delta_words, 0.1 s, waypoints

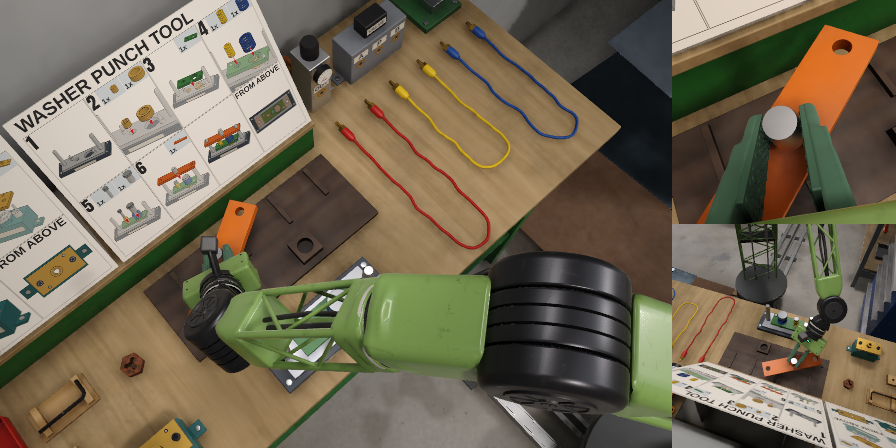R -204 1019 352, -22 68 70, 89 -16 43, 25. Camera 1118, 0 93 37, 100 0 0

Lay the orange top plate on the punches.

R right 16 up 15 near 10 tipnear 2 ccw 16 tipright 4 close 25
